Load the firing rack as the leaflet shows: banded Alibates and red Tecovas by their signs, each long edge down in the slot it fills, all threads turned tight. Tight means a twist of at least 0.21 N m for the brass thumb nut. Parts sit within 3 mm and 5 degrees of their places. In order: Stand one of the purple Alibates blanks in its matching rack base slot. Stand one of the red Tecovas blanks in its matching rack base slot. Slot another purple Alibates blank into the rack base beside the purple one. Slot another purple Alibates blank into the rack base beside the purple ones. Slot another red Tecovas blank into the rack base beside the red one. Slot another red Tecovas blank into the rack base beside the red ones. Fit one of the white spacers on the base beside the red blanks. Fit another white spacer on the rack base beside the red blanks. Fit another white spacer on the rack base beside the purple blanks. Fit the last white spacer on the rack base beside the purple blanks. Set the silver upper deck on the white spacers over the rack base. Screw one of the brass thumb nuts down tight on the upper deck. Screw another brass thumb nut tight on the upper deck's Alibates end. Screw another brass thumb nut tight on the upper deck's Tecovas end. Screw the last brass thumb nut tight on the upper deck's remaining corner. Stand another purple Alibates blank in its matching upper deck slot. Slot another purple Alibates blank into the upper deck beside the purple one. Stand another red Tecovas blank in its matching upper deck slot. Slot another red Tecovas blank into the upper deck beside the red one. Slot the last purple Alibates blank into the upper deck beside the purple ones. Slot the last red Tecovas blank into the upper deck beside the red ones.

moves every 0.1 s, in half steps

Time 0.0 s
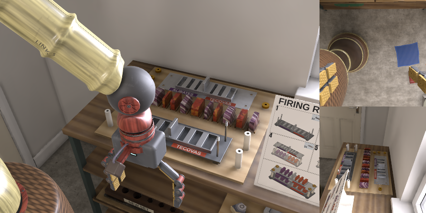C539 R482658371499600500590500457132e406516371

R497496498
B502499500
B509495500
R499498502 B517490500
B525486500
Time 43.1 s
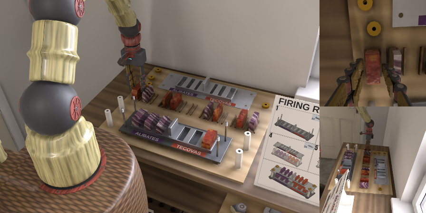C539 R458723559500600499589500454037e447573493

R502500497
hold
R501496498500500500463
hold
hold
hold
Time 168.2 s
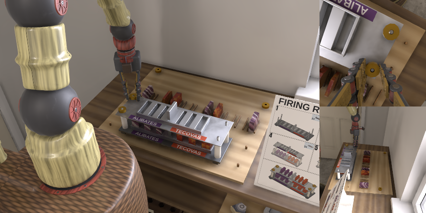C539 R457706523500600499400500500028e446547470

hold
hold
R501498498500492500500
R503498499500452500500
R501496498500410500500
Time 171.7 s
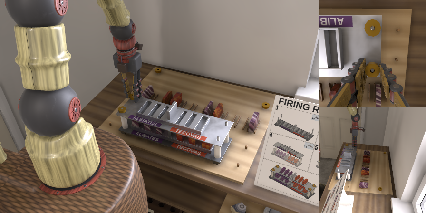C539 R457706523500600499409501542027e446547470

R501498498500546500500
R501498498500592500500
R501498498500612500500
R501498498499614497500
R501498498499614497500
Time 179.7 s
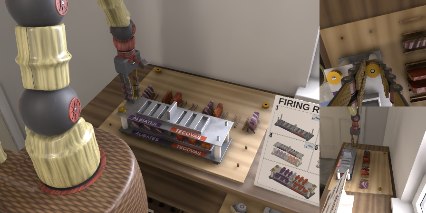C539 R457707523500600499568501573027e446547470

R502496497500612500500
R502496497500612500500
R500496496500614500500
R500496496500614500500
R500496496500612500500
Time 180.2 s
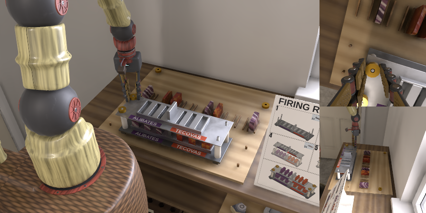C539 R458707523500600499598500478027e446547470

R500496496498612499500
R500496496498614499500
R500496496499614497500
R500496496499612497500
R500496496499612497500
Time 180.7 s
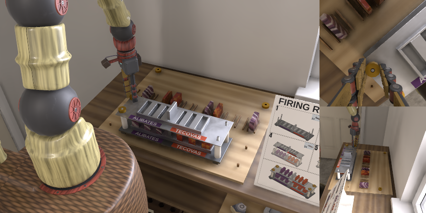C539 R457707523500600499530499405026e446547470

R500496496498612499500
R500496496498614499500
R498496495498614499500
R498496495498612499500
R498496495498612499500
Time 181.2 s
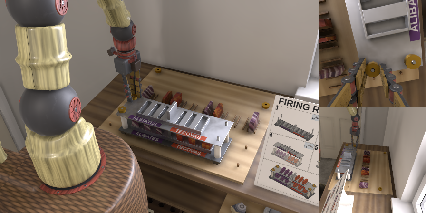C539 R457707523500600499433499426026e446547470

R498496495498612499500
R498496495498612499500
R497496496498606499510
R497496496498568499500
hold
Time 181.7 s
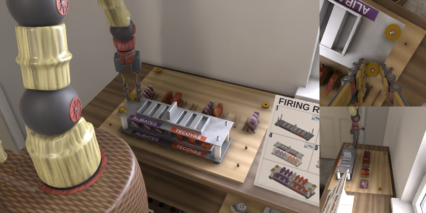C539 R458707523500600499400500498026e446547470

hold
hold
hold
R504498497500492500500
R504498497502454501500
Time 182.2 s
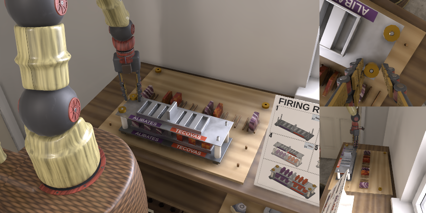C539 R457707523500600499400500492036e446548470

R502498497501412503500
R500496496499392502500
R501496498500388500500
R501496498502386501500
R502496497500386500500
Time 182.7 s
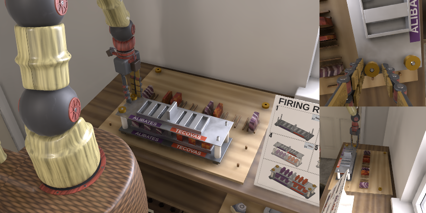C539 R457707523500600499453499412036e446547470

R502496497499388502500
R502496497499388502500
R504498497501386503500
R501498498502386501500
R501496498500388500500
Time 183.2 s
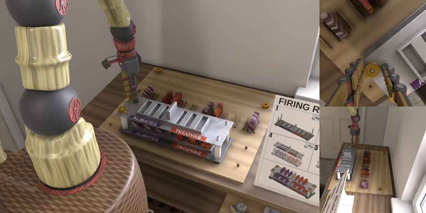C539 R458707523500600499552499415036e446548470

R501496498500388500500
R501496498499386502500
R501498498499386502500
R503496499502388501500
R501496498502388501500
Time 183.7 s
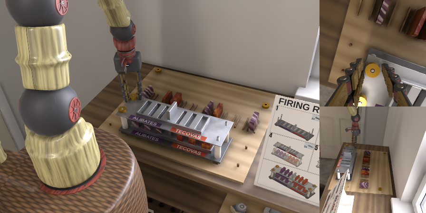C539 R458707523500600499600500502036e446548470

R501496498500388500500
R499498497499386502500
R501498498499386502500
R501496498502388501500
R501496498502388501500
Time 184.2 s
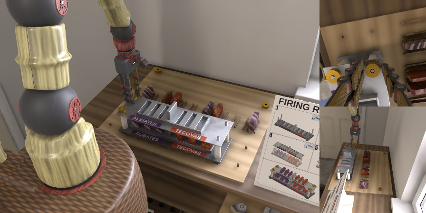C539 R458707523500600499549501587036e446548471

R499496497500386500500
R499496497500386500500
R499496497499388502500
R499498497501388503500
R501498498501388503463
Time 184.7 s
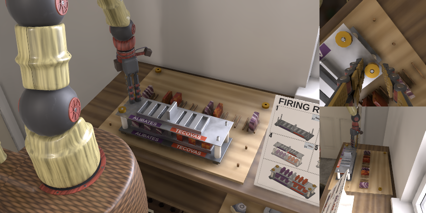C539 R457707523500600499449501586036e446548471

R500496496502388501500
R499496497500394500500
R499496497500432500500
hold
hold
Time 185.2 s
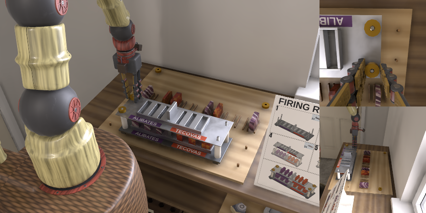C539 R457707523500600498409501541028e446547471

hold
hold
hold
hold
R501498498500546500500
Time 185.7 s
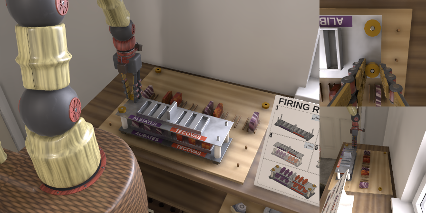C539 R457707523500600498410501544026e446548471

R501498498500592500500
R501498498501612498500
R501498498501612498500
R501498498501612498500
R501498498500614500500
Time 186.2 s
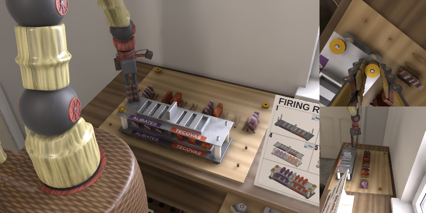C539 R457707523500600499491501600026e446548470

R502498497500614500500
R502498497498614499500
R502498497498612499500
R500498496498612499500
R500498496500614500500
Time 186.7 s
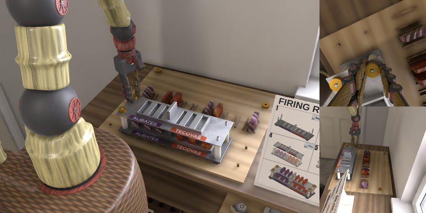C539 R458707523500600499581501558026e446548471

R500498496500614500500
R500498496498612499500
R500498496499612497500
R498498495499614497500
R498498495501614498500
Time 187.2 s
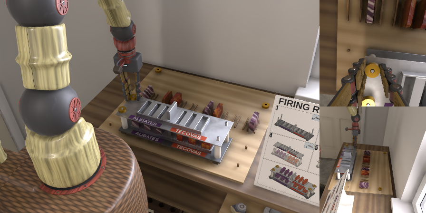C539 R458707523500600499591499459026e446548471

R498498495500612500500
R498498495500612500500
R498498495500614500500
R497498496498614499500
R497498496498612499500
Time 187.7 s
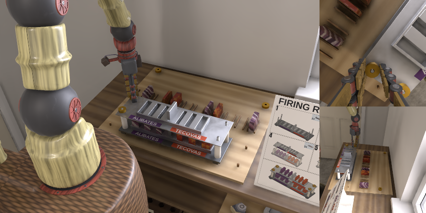C539 R458707523500600499510499401026e446548470

R497498496498612499500
R497498496500614500500
R497498496500614500500
R497498498500612500500
R497498498498612499500
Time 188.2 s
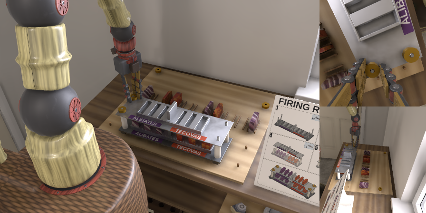C539 R458707523500600499420499441026e446548470

R497498498498614499500
R498498499501606498510
R498498499501566498500
R499498497500524500500
hold
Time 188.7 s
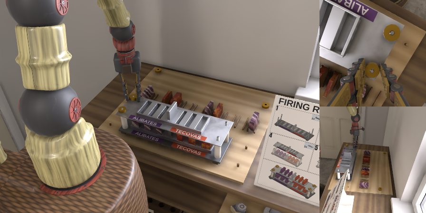C539 R457707523500600498400500498031e446548471

hold
hold
R501498498500492500500
R501498498502454501500
R501498498502412501500
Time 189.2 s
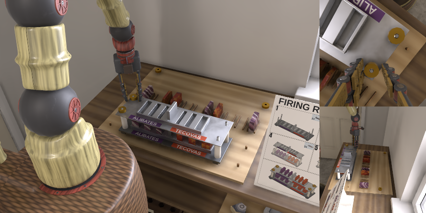C539 R457707523500600499403500475037e446548471

R502498497499390502500
R502498497499386502500
R501498498501388503500
R502498497500388500500
R501498498500386500500
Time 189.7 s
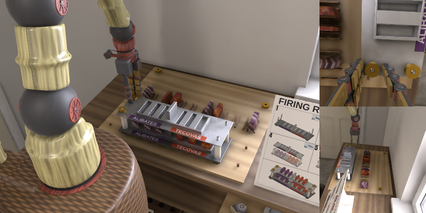C539 R457707523501600499472499404037e446548470

R500498496499386502500
R500498496499386502500
R502498497499386502500
R502498497499388502500
R501498498499388502500
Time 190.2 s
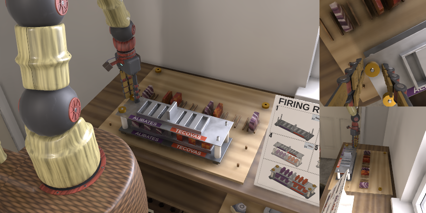C539 R458707523500600499569499427037e446548470

R501498498499386502500
R501498498499386502500
R501496498502388501500
R502496501502388501500
R503498499499386502500
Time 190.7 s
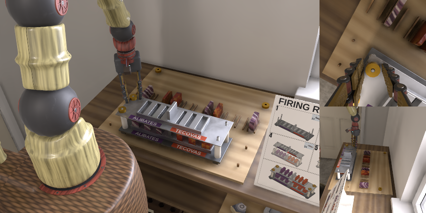C539 R458707523500600499597500523037e446548471

R501498498499386502500
R498498499502388501500
R498498499502388501500
R499498497500386500500
R501496498500386500500
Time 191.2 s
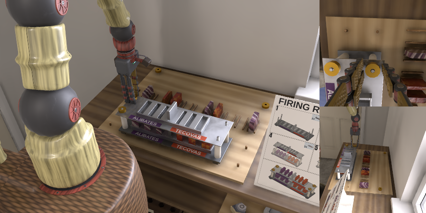C539 R457707523501600499529501596037e446548471

R499498497499386502500
R499498497499388502500
R499498497501388503500
R499498497501386503463
R500498496500386500500
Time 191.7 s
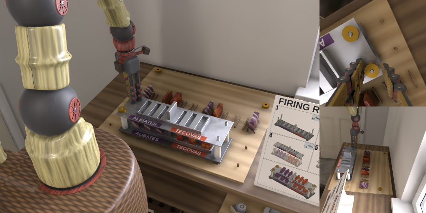C539 R457707523500600499432501573037e446548471

R500496496500394500500
R501496498500434500500
R501498498499476502500
hold
hold
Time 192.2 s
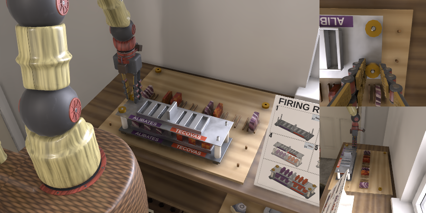C539 R457707523500600498409501541026e446548471

R500498500503542499500
R500498500501584498500
R500498500500602500500
R500498500500602500500
R500498500501602498500
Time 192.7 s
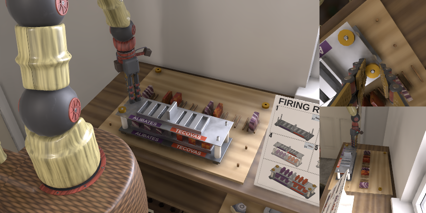C539 R457707523500600499461501592026e446548471

R503498499501604498500
R503498499501604498500
R503498499500602500500
R504498497500602500500
R502498497498600499500
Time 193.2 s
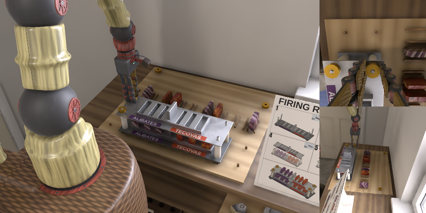C539 R457707523500600499551501586026e446548471

R502498497498592499500
R502498497498582499500
R503498495498578499500
R503498495498578499500
R501498494500578500500
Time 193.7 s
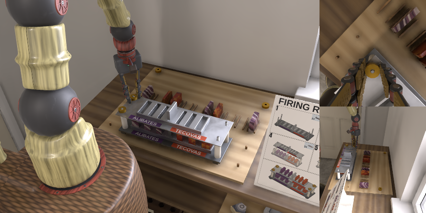C539 R458707524500600499596500529026e446548471

R501498494500580500500
R501498494500578500500
R499498493498578499500
R499498493498578499500
R499498493498578499500
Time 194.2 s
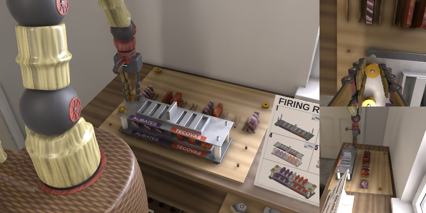C539 R458707523500600499592500460026e446548471

R498498495500578500500
R498498495500578500500
R499498497500578500500
R499498497500578500500
R501498498500578500500
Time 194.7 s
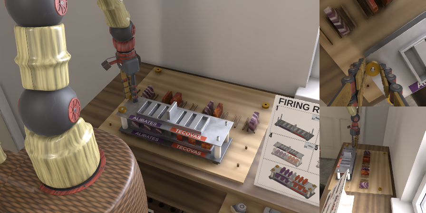C539 R457707523500600499545499411027e446548471

R504498497500578500500
R504498497498580499500
R504496497498574499500
R503496495498548499500
hold
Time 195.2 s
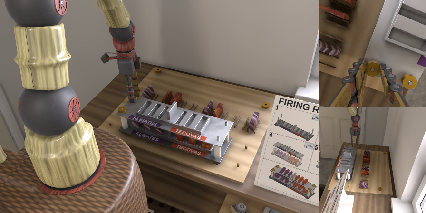C539 R457707523500600499492499400026e446548470

R503496495498506499500
hold
hold
R503496495498524499500
R503496495498544499500
R503496495500552500500
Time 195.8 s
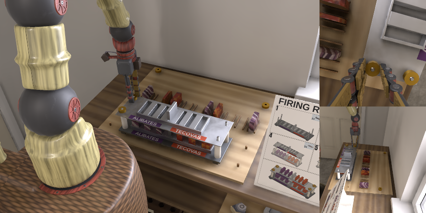C539 R457707523500600499477499403027e446548470

R503496495500548500500
R503496495498532499500
hold
hold
hold
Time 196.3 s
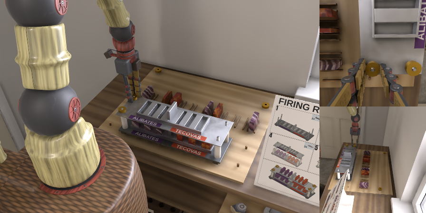C539 R457707523500600499457499410027e446548471

R501496494500526500500
R501496494500548500500
R501496494500556500500
R499496497500554500500
R499498497498556499500
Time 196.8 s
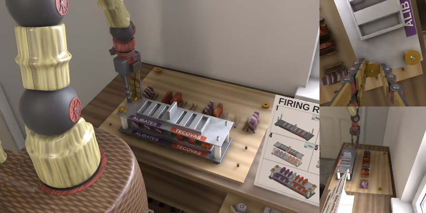C539 R457707523500600499428500431027e446548470

R499498497498552499500
R500498496500534500500
hold
hold
R499496493499520502500
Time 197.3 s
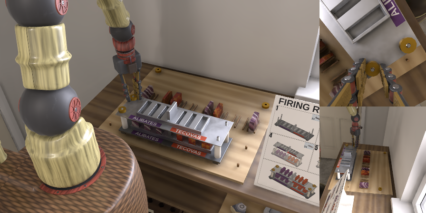C539 R457707524500600499413500451026e446548471

R499496493499540502500
R499496493500550500500
R499496493498550499500
R499498493497534501500
hold
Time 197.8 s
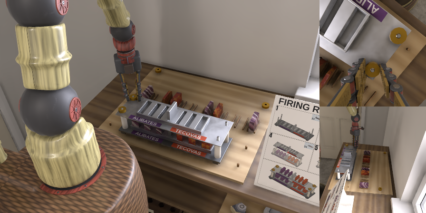C539 R457707523500600499401500484027e446548471

hold
R499496497500500500512
hold
hold
hold
hold
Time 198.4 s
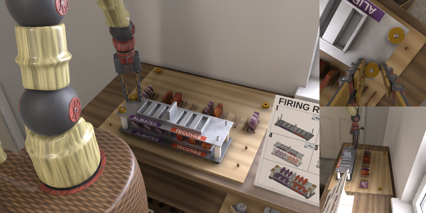C539 R457707523500600499401500485035e446548471

hold
hold
hold
hold
R501470498
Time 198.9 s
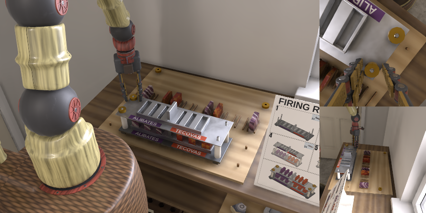C539 R457707523500600498401500485039e446548471

R501444503500496500500
R507432525502476501500
R515444547500452500500
R520470571500436500500
R523498582500428500500
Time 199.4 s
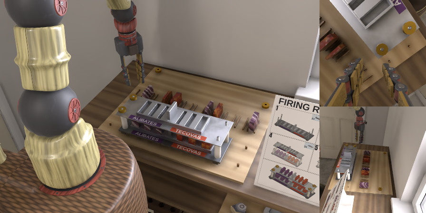C539 R460695535500600499413500450039e445544469

R523518582500426500500
R524522580500426500500
R521524576502426501500
R521524576502426501500
R523526577503428499500
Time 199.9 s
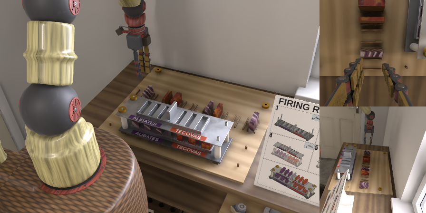C539 R466702557500600498465498406039e449557483

R522526579503428499500
R522526579502426501500
R522526579502426501500
R523526577502426501500
R521526576503428499500
